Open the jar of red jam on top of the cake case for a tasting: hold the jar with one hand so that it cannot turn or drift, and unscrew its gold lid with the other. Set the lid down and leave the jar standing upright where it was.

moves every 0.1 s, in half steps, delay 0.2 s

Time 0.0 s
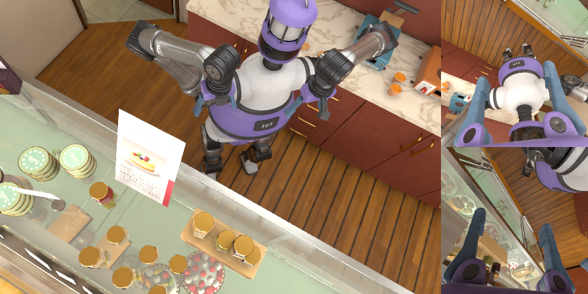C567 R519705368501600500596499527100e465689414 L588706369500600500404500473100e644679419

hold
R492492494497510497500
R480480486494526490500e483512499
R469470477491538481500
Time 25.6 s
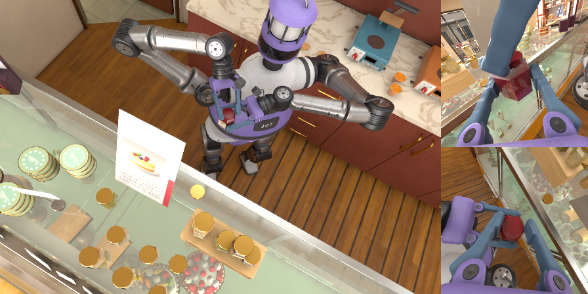C567 R532721371521576439406500467040e450706430 L528732372408511463463500593055e657719378

R500500500
hold
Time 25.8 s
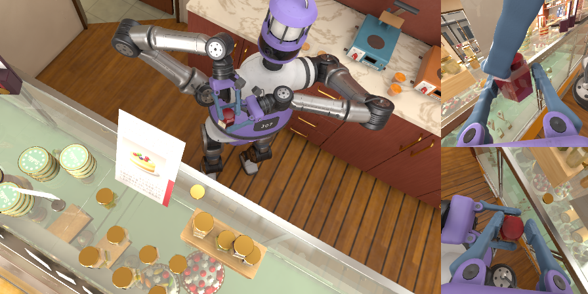C567 R532721371521576439405500467040e450706430 L528731372408510463463500593074e657719378

hold
L514500507500500500504
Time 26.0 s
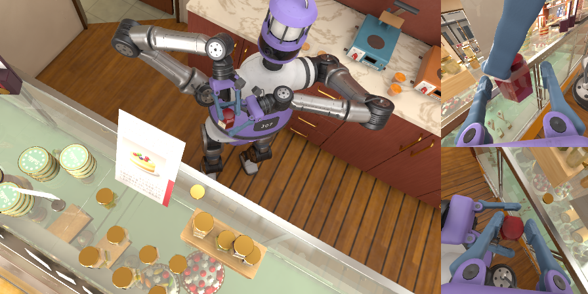C567 R532721371521576439405500467040e450706430 L528731372408510463463500593092e657719378

L537496515
L557494522500500500504
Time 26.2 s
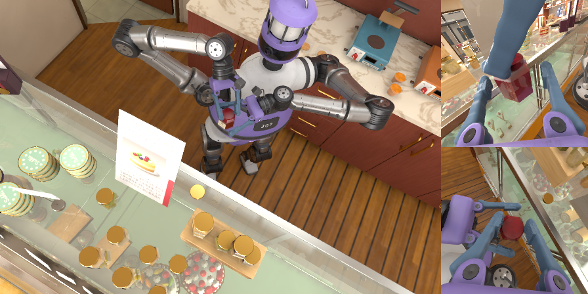C567 R532721371521576439405500467040e450706430 L528732372408510463463500593095e657719378

L565492526
R498496491 L558492524
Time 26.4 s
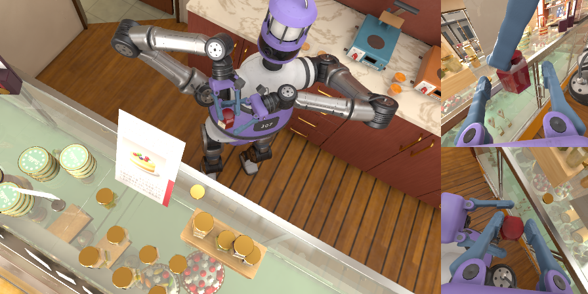C567 R532721371521576439406500467040e450706430 L533731374408510463463500593099e661719380

R493488474500496500500 L547494520
R490480453501490502500 L533498514e535494522
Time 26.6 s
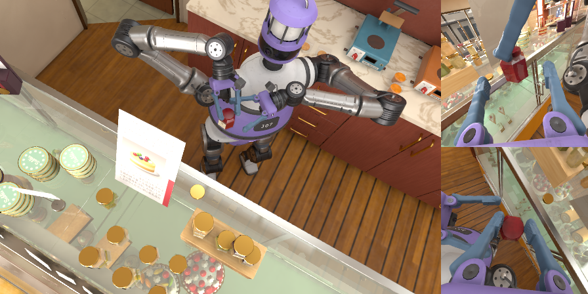C567 R532721371521576439406500467040e449706430 L541730377408510463463500593100e668718383

R486472432500488500500 Le516494512
R483466419500486500500 L503500500
